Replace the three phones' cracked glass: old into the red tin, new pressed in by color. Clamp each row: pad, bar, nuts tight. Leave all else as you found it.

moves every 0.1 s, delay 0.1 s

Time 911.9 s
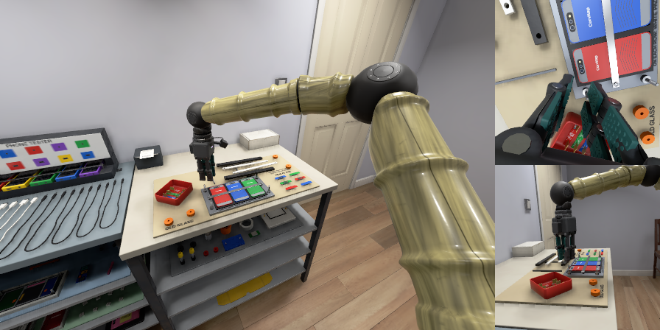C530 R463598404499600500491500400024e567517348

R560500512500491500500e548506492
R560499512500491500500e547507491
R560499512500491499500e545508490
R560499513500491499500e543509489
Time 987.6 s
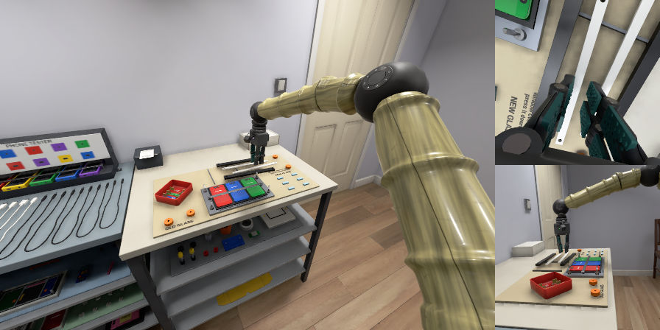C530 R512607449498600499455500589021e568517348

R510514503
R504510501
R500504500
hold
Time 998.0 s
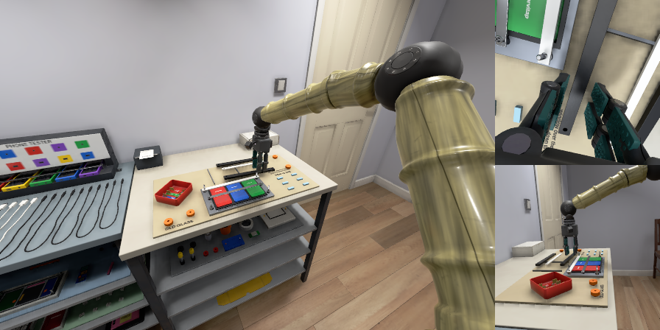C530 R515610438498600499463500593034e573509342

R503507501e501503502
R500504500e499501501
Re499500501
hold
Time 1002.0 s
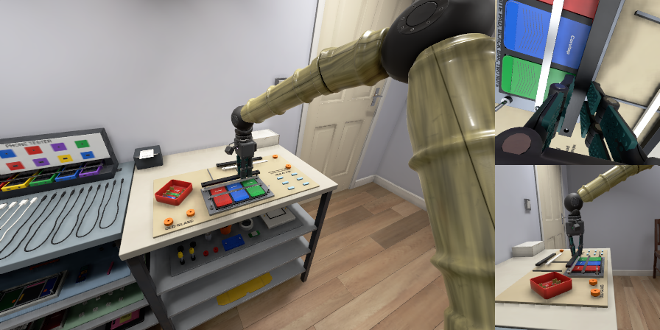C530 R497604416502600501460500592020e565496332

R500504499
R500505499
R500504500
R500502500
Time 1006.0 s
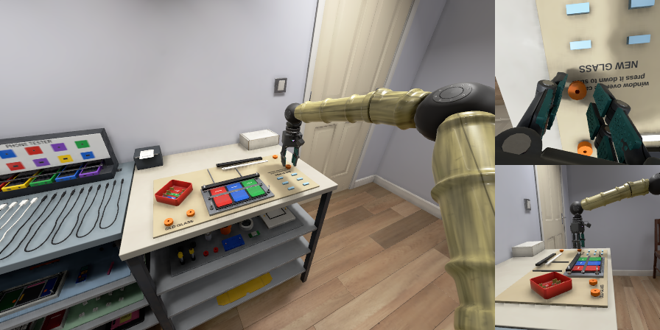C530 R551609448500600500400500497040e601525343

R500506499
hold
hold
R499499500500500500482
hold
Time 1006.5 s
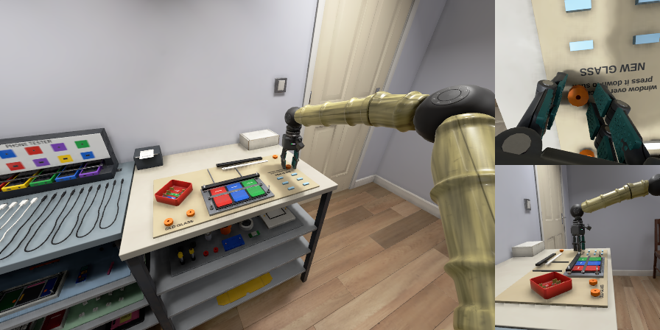C530 R551612448500600500400500498040e602526343

hold
hold
R500500500500500500496
hold
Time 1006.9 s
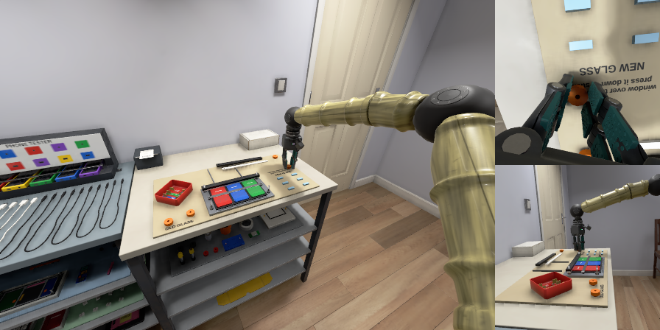C530 R551612448500600500400500498024e601526343

hold
hold
R500494500e503501498
R499486499500499500500
R491478494500491500500
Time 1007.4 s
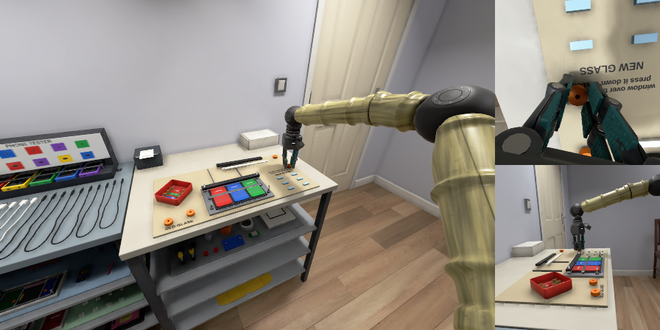C530 R551610448500600500400500498024e602526343

R481474488500480500500
R471481481501469500500e501491495
R465490477500461500500e503497497
R463496475500458500500e501500500
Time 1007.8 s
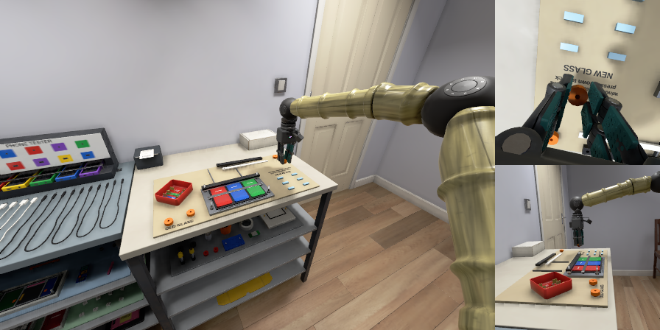C530 R542602442500600501407500463024e602522341

R462496475499457500500e499501501
R462495475500457500500e498502502
R462495476500458501500e497501502
R465496477500461501500e495502504
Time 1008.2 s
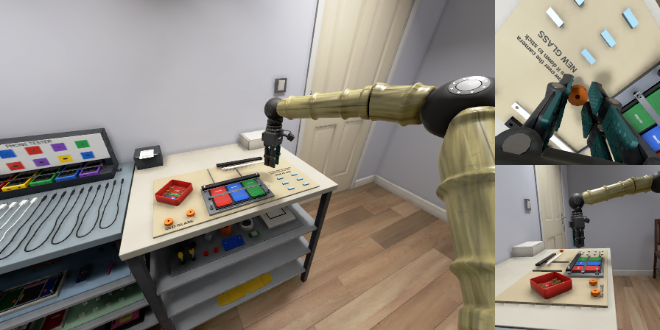C530 R525600432500600501449501414024e602522341

R469496480500465500500e495502504
R474497483500471500500e495503504
R480499487499478500500
R488502492499486500500
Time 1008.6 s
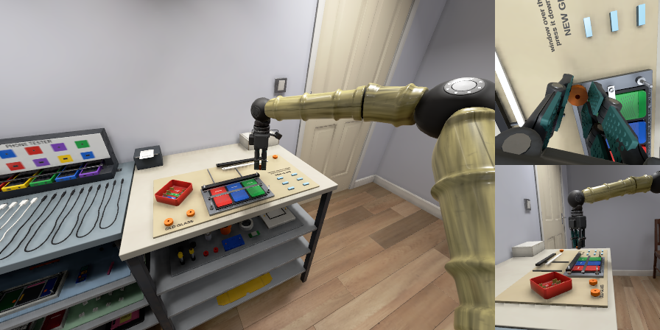C530 R512598423500600501496501400024e600523342

R493504496500493500500
R497502498500497501500
R499500499
R500500500500500500500
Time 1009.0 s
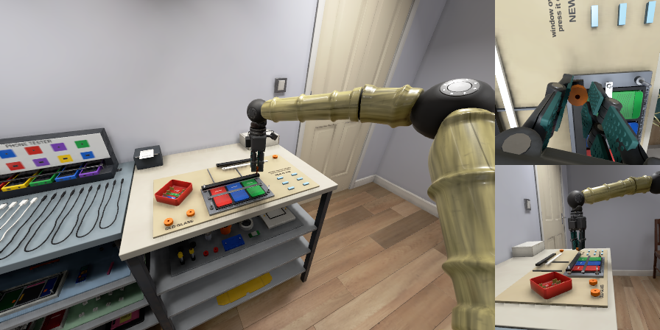C530 R510599422500600500506500400024e599523343

R500500500
hold
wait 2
R500501500
R500503499
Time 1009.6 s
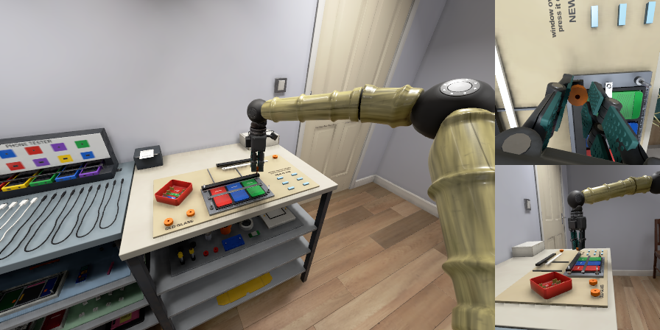C530 R510600422500600500506500400024e599523343

R500504499
R500505500
R500505500
R500505500
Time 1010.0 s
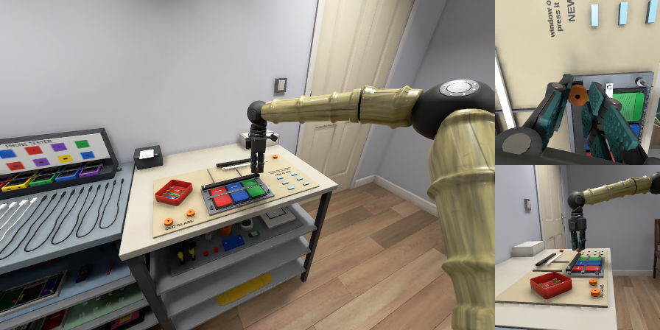C530 R510601422500600500506500400024e599524343

R500503500
hold
hold
R500500500500511500500e499499500
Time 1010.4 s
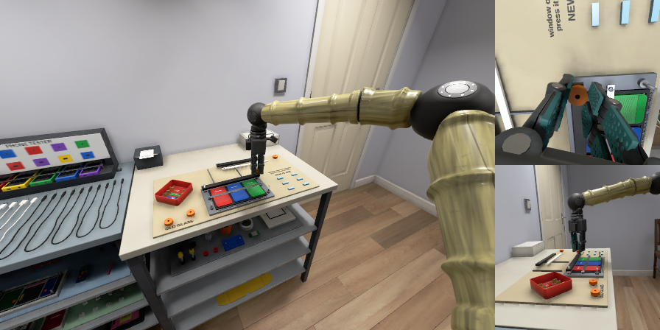C530 R510603422500600500506500400024e599524344

R500500500500524500500
R499500500500538500500e493488496
R499500500500549500500
R499500500500553499500e488482494
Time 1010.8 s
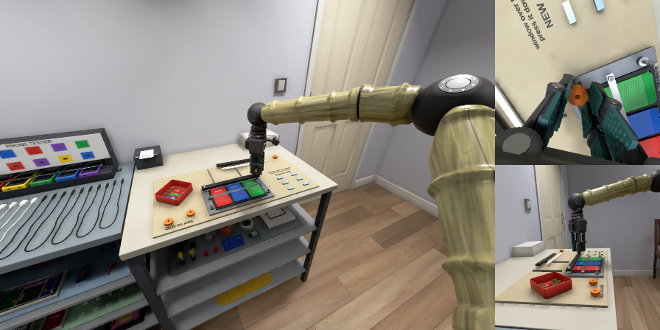C530 R510603422500600500463500407024e597522343

R499500500500551499500
R500500500500542500500
R500500500500531500510e493491496
R500500500500517500508
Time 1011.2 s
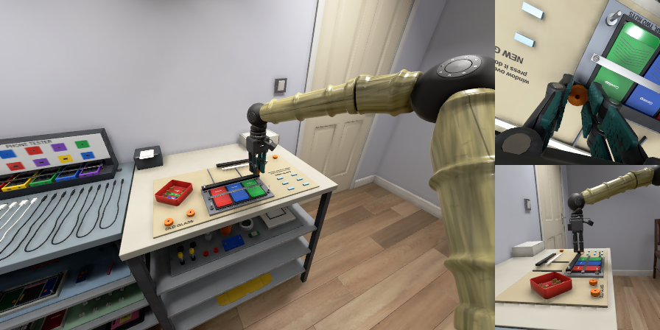C530 R510603422500600501413500452024e592514340

hold
hold
R499500501
R496503507
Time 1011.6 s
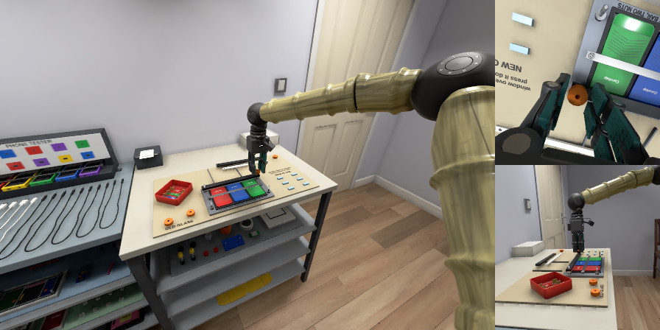C530 R510603422500600501408500460032e591513340

R493506513
R492505511
R494501504
R500499493
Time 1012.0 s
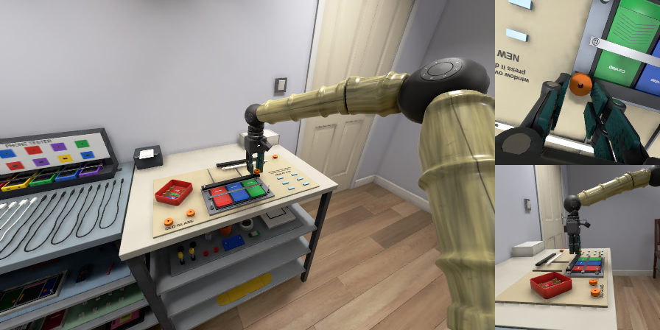C530 R507604426500600500408500460033e588515342

R505499485
R507499481
R507499480e515495491
R507499484e514497493
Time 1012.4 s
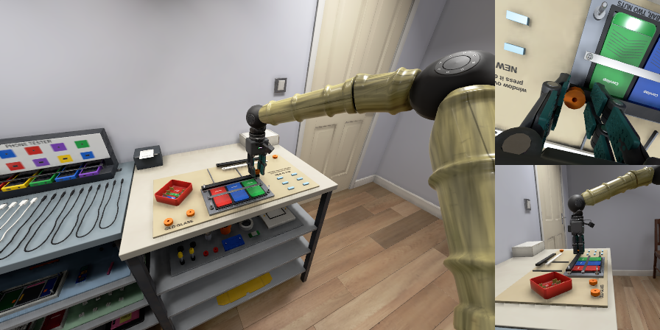C530 R510604420500600501408500460033e590513340

R506500487e511498494
R505499495
R505499504
R500500512
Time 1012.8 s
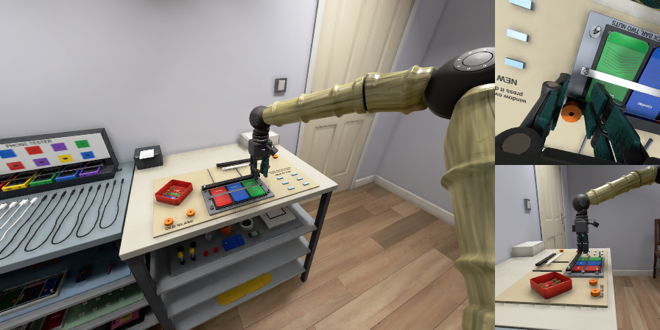C530 R512604417500600501408500460032e595511337

R494501516
R492500519
R492500519
R493500516
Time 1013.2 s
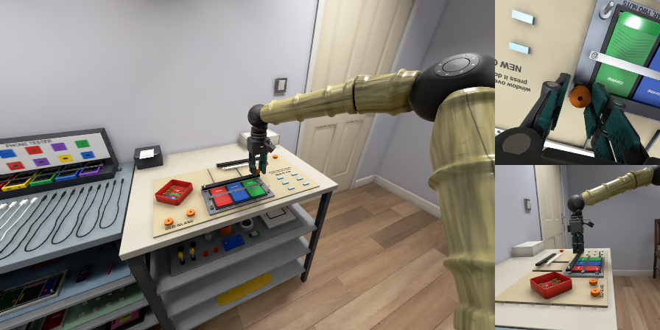C530 R510604423500600500408500460033e591513340

R494500513e492506507
R494500504
R495500495
R500499487
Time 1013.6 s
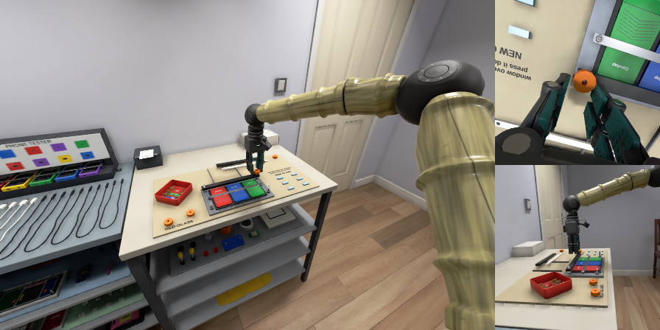C530 R507605427500600500408500460032e587516343

R505499484
R507499481
R507499480e515495491
R507500483
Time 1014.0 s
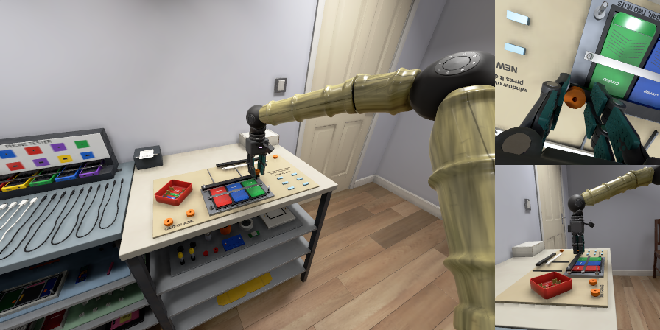C530 R510604420500600501408500460033e591513340

R506500487
R505499496
R505499505
R500500512
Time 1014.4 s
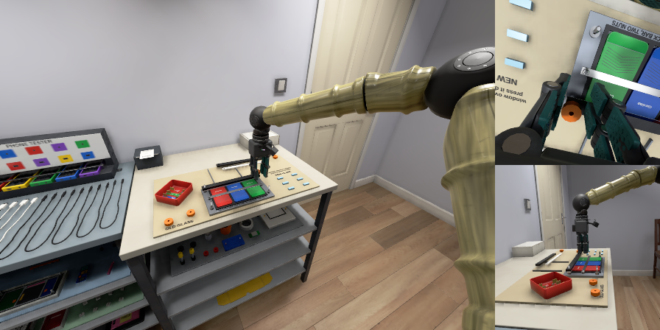C530 R512604417500600501408500460032e595511337

R494501516
R492500519
R492500520e487508510
R493500516e489508509
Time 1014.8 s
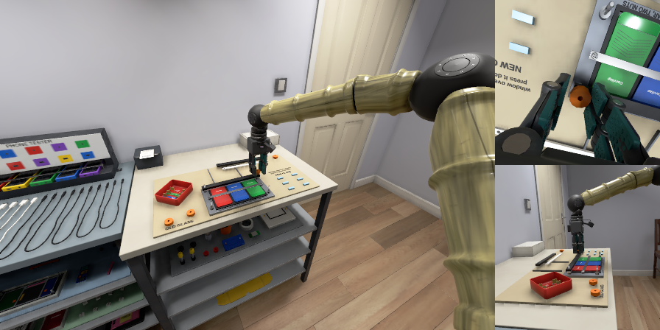C530 R510604423500600500408500460033e591513340

R494500512e490505506
R494500504e494501503
R495500496
R500499488
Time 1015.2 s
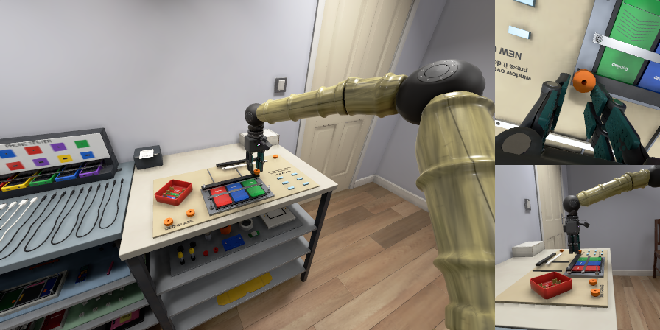C530 R507604427500600500408500460032e587516343

R505499483
R507499480
R507499481
R507500484e513497492
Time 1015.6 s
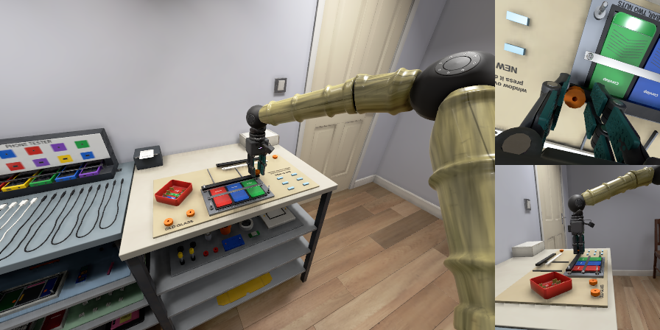C530 R510605420500600501408500460033e591513340

R506499487e511499494
R506499495
R504499504
R499501512
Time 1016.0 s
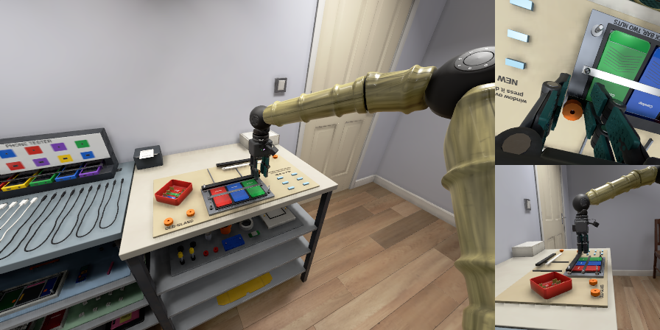C530 R512604417500600501408500460032e595511337

R494501517
R492500519
R492500519
R493500516e489508509
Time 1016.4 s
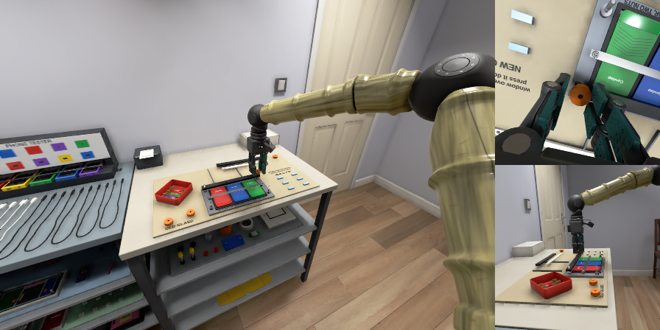C530 R510604423500600500408500460032e591513340

R494500513e492507507
R497500508
hold
hold
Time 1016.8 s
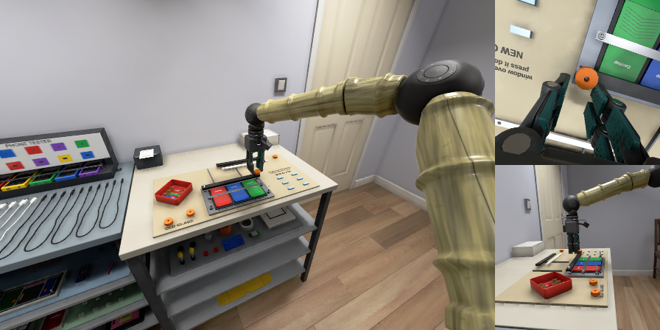C530 R508604428500600500408500460032e587516343

hold
R499500495
R498500491
R501499486
R505499483
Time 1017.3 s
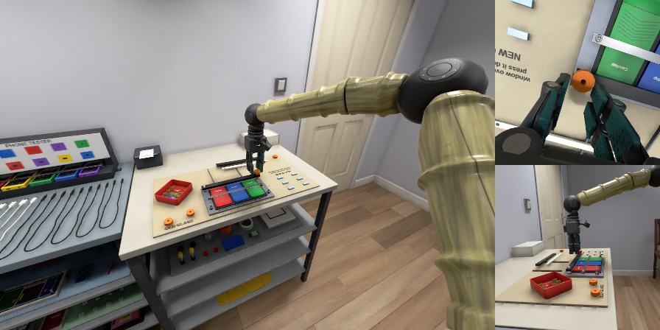C530 R508604426500600500408500460032e588515342

R508499481
R508499481e515495492
R507500484
R506500488
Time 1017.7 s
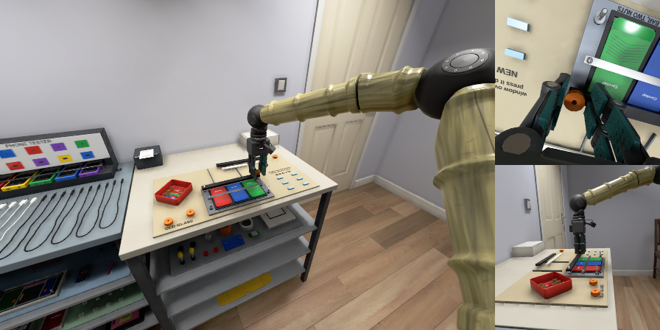C530 R511604418500600501408500460032e593512338

R505500496
R504500504
R500500512
R495500517
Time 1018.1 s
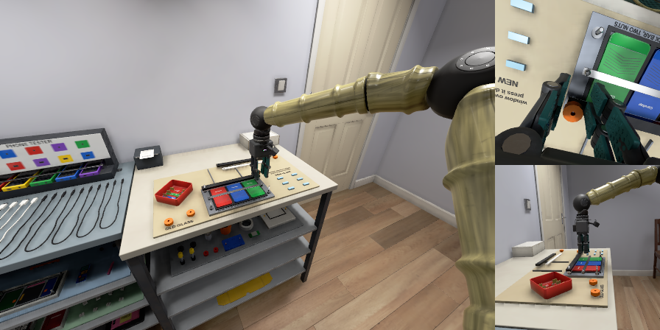C530 R513604416500600501408500460032e596511337

R492500520
R493500520e487508510
R493500516e489508509
R494500513e491505506
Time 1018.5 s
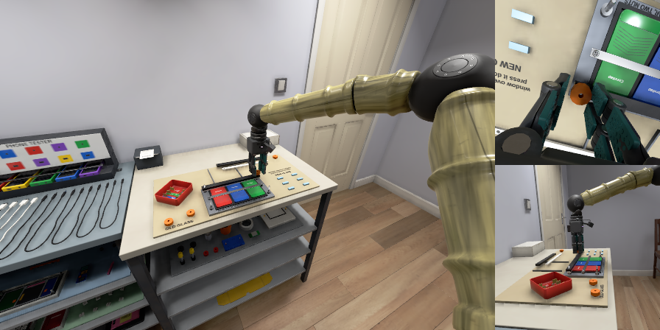C530 R510604424500600500408500460033e590514341

R495500506e494501503
R495500497e498498499
R499499488e505495495
R505499483
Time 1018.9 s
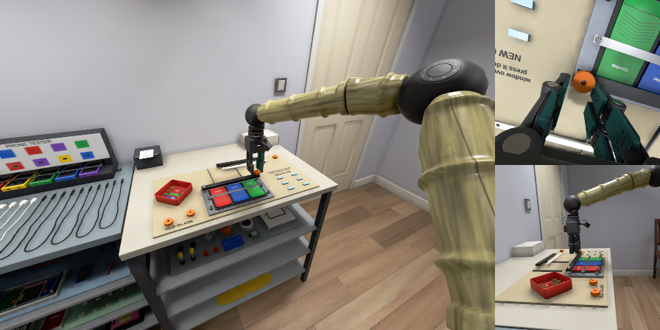C530 R508604426500600500408500460032e588515342

R508500481
R507499481
R507499484
R506499488
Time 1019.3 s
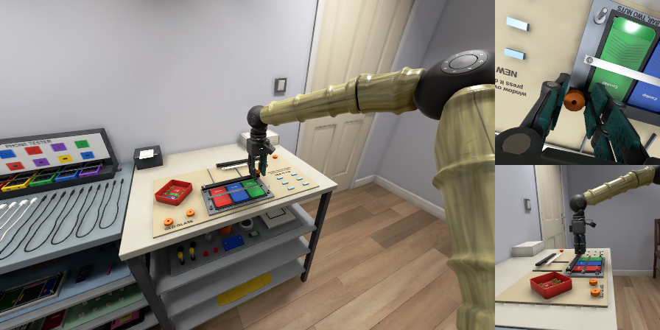C530 R510604419500600501408500460032e593512338

R506500496
R504500504
R500500512e497507506
R495500516e491509510
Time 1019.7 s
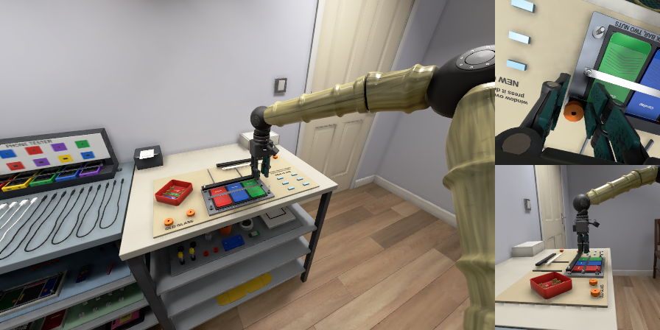C530 R513604416500600501408500460033e595511337

R493500520e487508510
R492500520e486507510
R492500516
R494500513
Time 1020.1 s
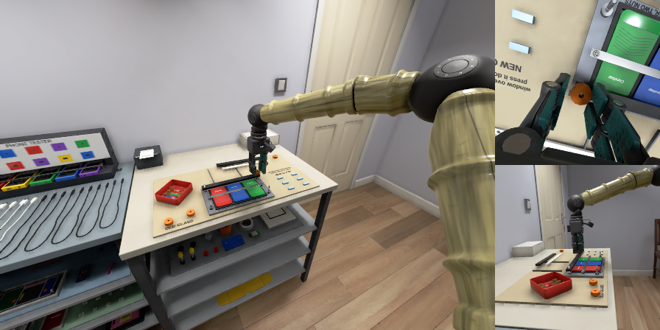C530 R510604424500600500408500460033e591515341

R495500505
R495500497
R500499488
R505499483
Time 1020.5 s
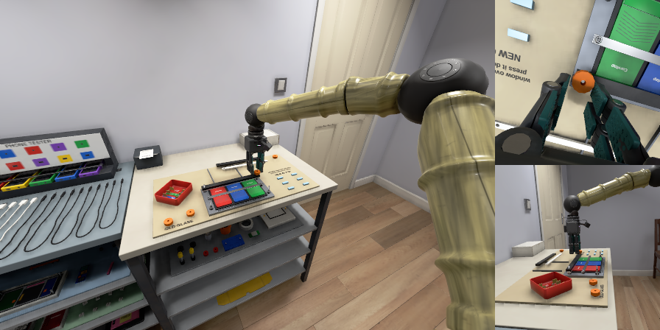C530 R508604426500600500408500460032e588515342

R508499481
R507499481e515495491
R507500484
R506500488
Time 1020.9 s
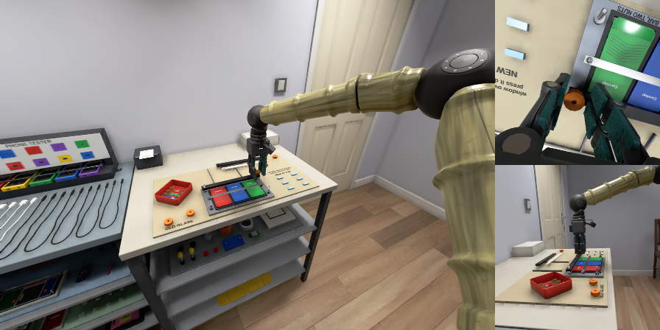C530 R510604418500600501408500460033e593512338

R505499496
R504500504
R500500512
R495500517
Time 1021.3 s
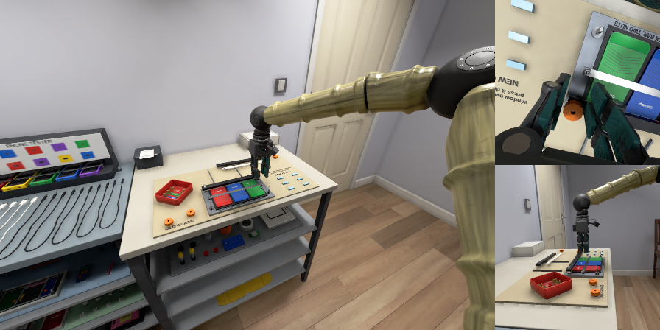C530 R513604416500600501408500460032e596511337

R492500520
R492500519e487508510
R493501516e490508509
R495500512
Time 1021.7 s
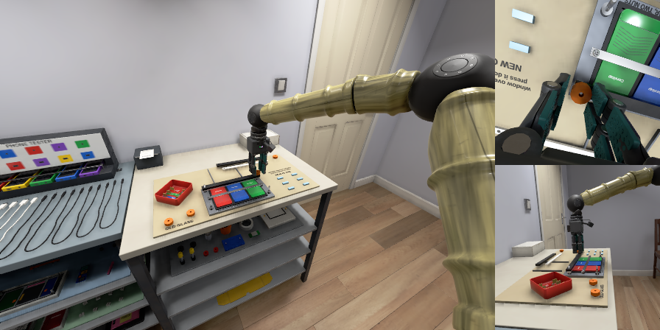C530 R510604424500600500408500460033e590514341

R499500501
R502500489
R504499485
R503499488
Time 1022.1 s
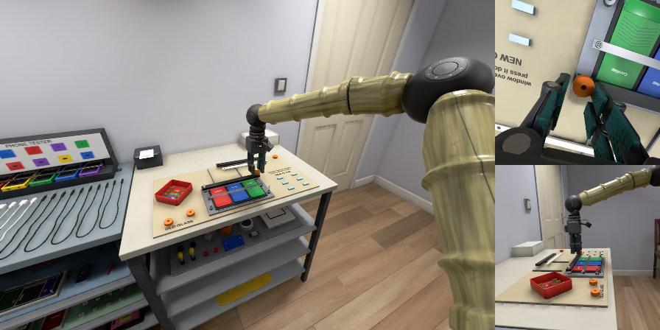C530 R509605424500600500408500460032e590514341

R502500494
hold
hold
hold
